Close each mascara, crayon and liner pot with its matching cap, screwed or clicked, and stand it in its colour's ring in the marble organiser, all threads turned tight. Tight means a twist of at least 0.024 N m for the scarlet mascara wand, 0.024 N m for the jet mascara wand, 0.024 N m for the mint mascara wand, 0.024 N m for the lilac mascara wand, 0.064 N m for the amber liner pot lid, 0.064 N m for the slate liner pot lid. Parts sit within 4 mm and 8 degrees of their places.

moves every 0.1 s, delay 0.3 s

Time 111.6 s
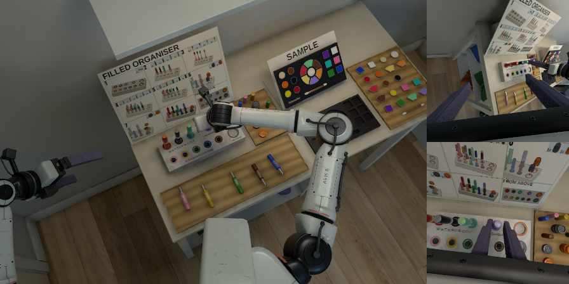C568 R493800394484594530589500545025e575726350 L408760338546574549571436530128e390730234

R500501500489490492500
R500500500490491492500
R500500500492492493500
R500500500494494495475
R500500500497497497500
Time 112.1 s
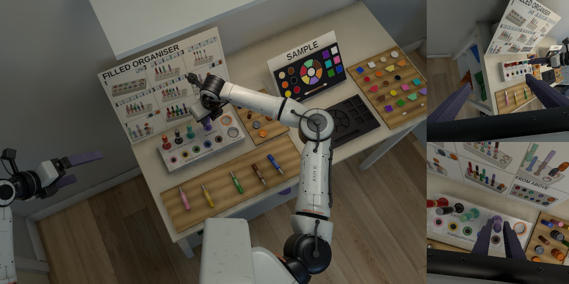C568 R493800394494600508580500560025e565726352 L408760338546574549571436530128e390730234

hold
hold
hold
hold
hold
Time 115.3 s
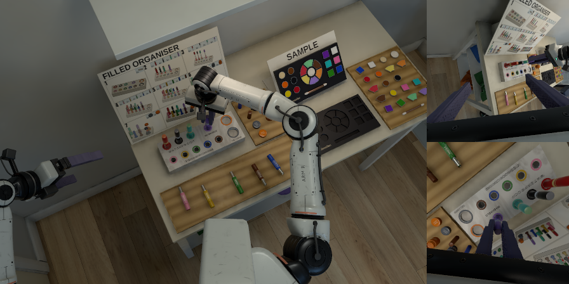C568 R493801393500600500408500540017e554719352 L408760338546574549571436530128e390730234

R500506500499553499500
R500506500500551499500
R501506500500543500500
R501506500500533500500
R501506500499519500500
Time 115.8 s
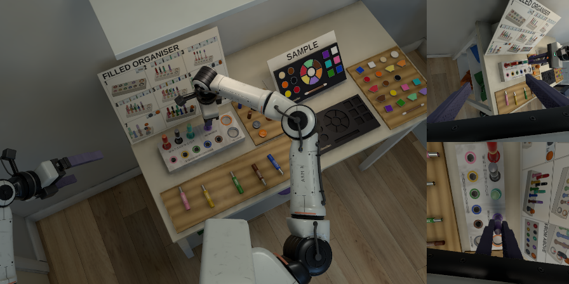C568 R493801393500600500485500599017e553718352 L408760338546574549571436530128e390730234

hold
hold
R501503500
R501501500500500500510
R500500500500500500508
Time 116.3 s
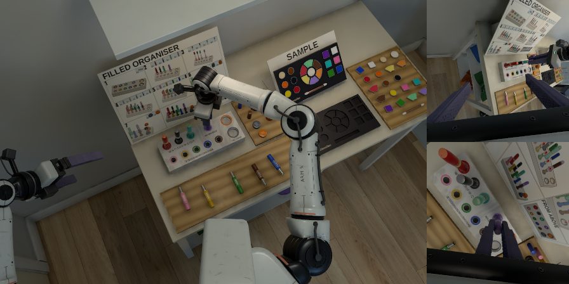C568 R493801393499600500525500597017e553717351 L408760338546574549571436530128e390730234

hold
hold
R500501500500498500500
R501500500500486500500
R501500500500473500500
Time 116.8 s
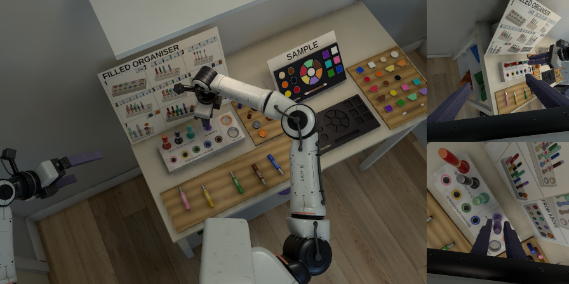C568 R493801393499600500525500597027e553716351 L408760338546574549571436530128e390730234

R500500499500461500500
R500500500500452500500
R500500500500448500500
R500500500500447500500
R500500500501447500500
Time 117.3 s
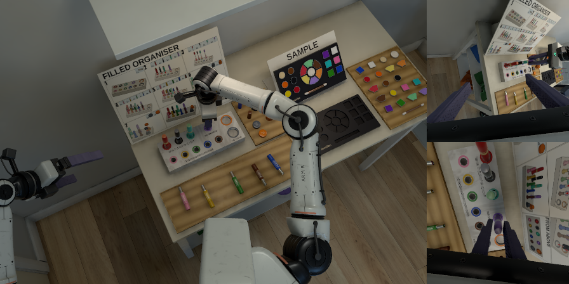C568 R493801393500600499468500595025e554718352 L408760338546574549571436530128e390730234

R500500500501448500500
R500500500500448500500
R500500500500448500500
R500501501500448500500e500501500
R500501500500447500500
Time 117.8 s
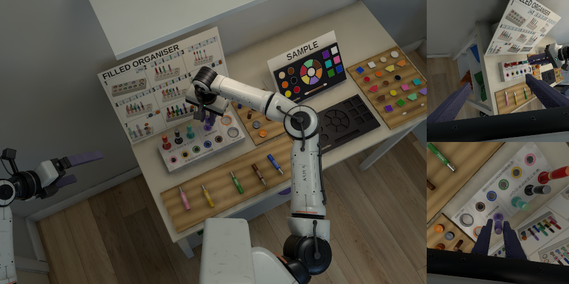C568 R493801393500600500403500523025e555721352 L408760338546574549571436530128e390730234

R500500500500447500500
R500500500500449500500
R500500500500457500500
R500500500500467500475
R500500500500482500500
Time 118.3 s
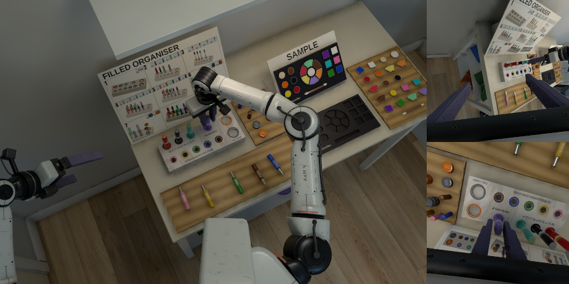C568 R493801393500600500422500437025e555722353 L408760338546574549571436530128e390730234

R500500500500494500500
hold
hold
hold
R500501500500503500500
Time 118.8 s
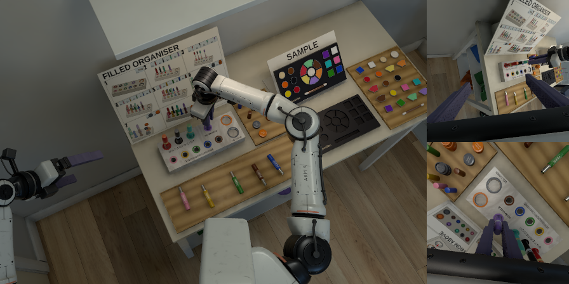C568 R493801393500600500454500411017e556723353 L408760338546574549571436530128e390730234

R500502500500514500500
R500504500500527500500
R500506500500539500500e497497500
R500508500500548500500
R501509500500552500500
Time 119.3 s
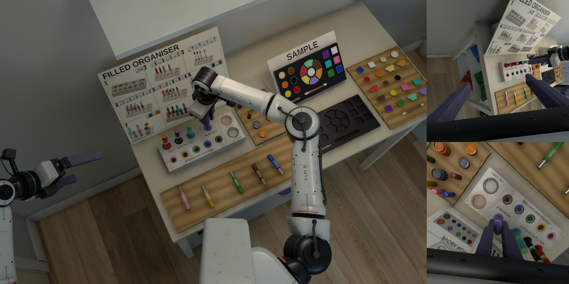C568 R493801393500600500441500419017e556723353 L408760338546574549571436530128e390730234

R501510500500553500500
R501511501499553500500
R501511501499553500500
R502511500499553499500e497499500
R502511500500553499500e498496499
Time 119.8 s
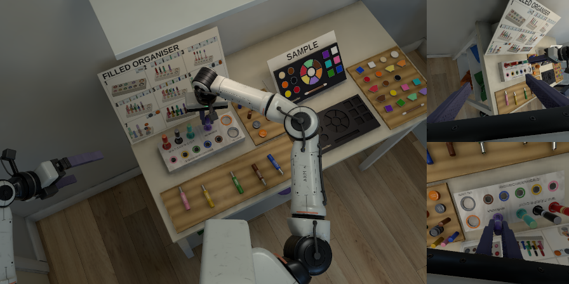C568 R493801393500600501400500499017e555722352 L409760338546574549571436530128e390730234

R502511500500553500500
R502511500499552500500
R502511500499553500500
R501511500499552499500
R502511500499544499500
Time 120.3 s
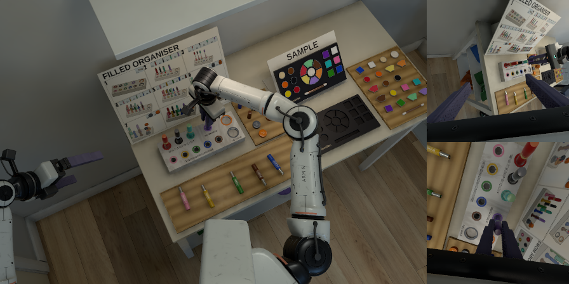C568 R493801393499600500454499589017e554719352 L408760338546574549571436530128e390730234

R502510500499534500500
R502510500499519500500
R502510500499507499500
hold
hold
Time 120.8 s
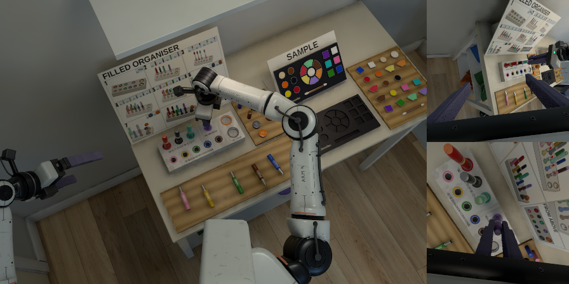C568 R493801393499600500523500597017e554718352 L409760338546574549571436530128e390730234

R502505500
R502501499500500500510
R502501499500500500508
hold
R501501500
R500498500
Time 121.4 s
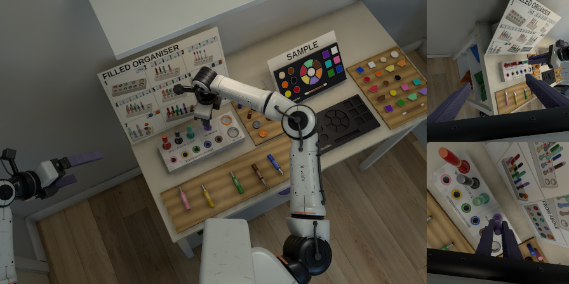C568 R493801393499600500524500597017e554718352 L408760338547574549571436530128e390730234

R500492500
R499484500e498490498
R499474500
R500466500
R500465500
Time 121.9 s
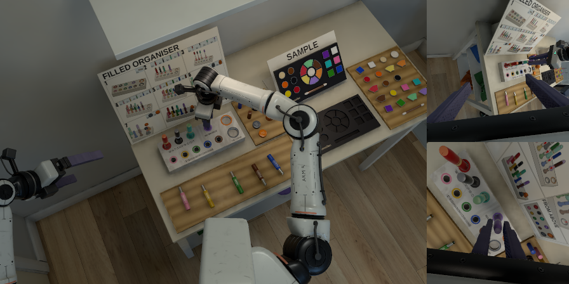C568 R494800393500600500524500597025e555718352 L408760338546574549571436530128e390730234

R500470500
R500479500
R500487500
R500493500
hold
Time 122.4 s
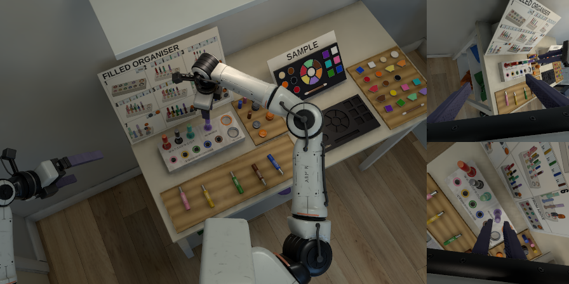C568 R493783393499600500524500597025e555710350 L408760338547574549571436530128e390730234

hold
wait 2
B500500499
B501500492
B503500479
R501501501 L501500501 B505500464
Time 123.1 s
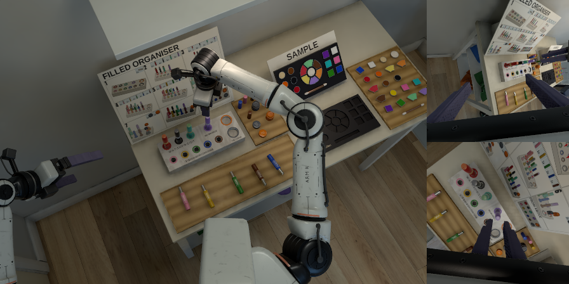C568 R493780393499600500524500597025e555709349 L408760338546574549571436530128e390730234

R502501501 B506500452
L501500501 B507499442
R501499500 L501500501 B508499434
R501500501 B509500430
B509500430
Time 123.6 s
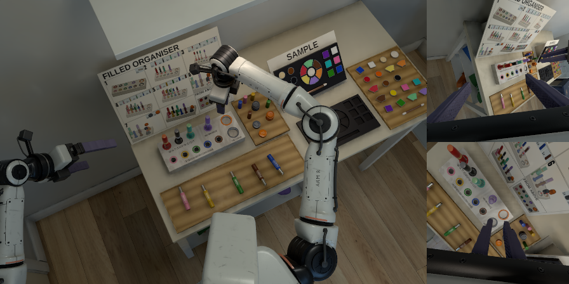C568 R509780396500600500534500594025e566709346 L419760350551574544573436523128e390730249

R500500499 B509499433
B508499439
B507500448
R499500500 B505500459
B503500473
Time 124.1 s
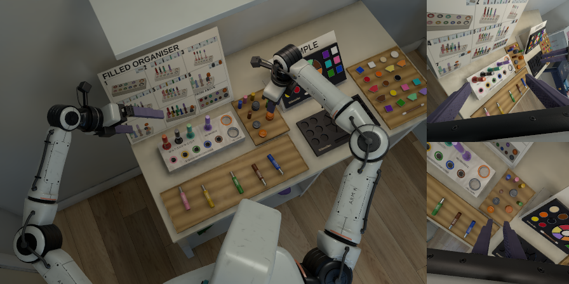C568 R551780396499600500557500582025e593709332 L452760375561574528577436503128e397730285

R499500500 L499500499 B501500488
R498500501 L498500499
hold
hold
R501500500
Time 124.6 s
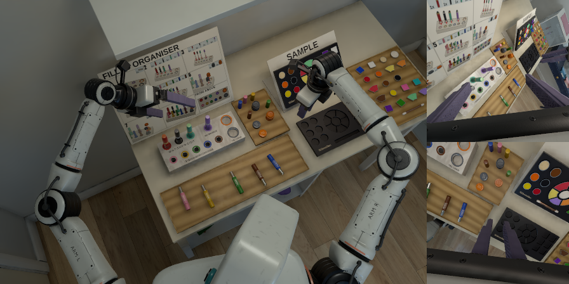C568 R572780391499600500568500573025e604709323 L471760384564574520577436492128e404730302

hold
hold
hold
L502499494494499502500
L505500487487499503460
L511507475481498506460
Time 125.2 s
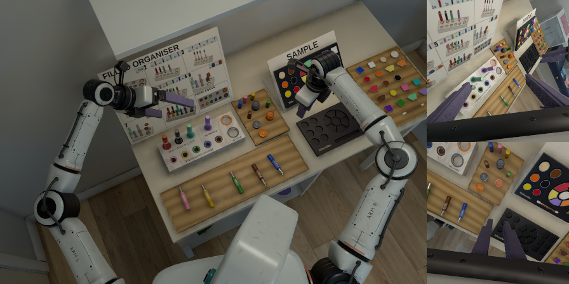C568 R571780392500600500568500573025e604709323 L470760384564574520576436493128e404730302

L516518463476497508460
L520526455474496510500
L522532451474497511460e512502506
L522536451476497512460e513505508
L520538454477496512460e514510508
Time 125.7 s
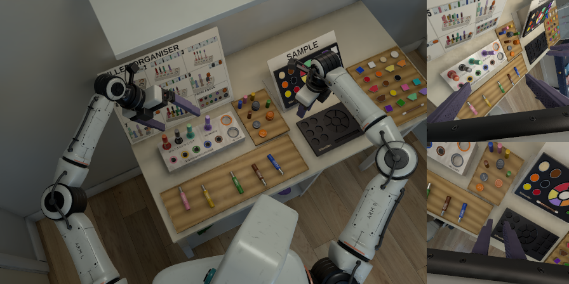C568 R572780392500600500568500573025e604709323 L476765371556583497582445516110e411728306

L518541457479496512460
L517544460482497512460
L515546465485498512500
L512547470487498511500
L509544479491499507500e514519504
